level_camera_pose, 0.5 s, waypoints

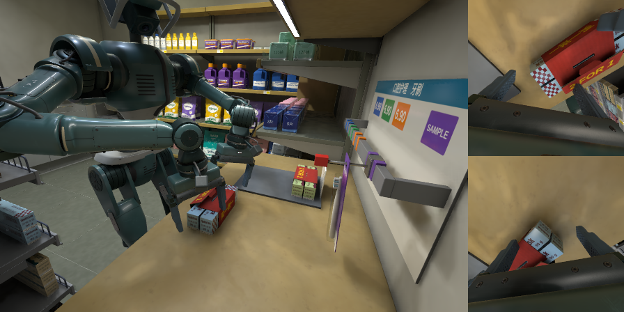R -67 318 438, 13 99 5, -81 14 -57, 108. L -4 309 596, -17 98 -9, -90 -19 -40, 108. Base. Camera 372, 1 34 94, 100 -4 0
R483580359513599505419514443108 L499577399483598491410481460108 B500500500

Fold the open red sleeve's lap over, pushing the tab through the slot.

R483581359511599504419511443108 L501579398483598491410481460108
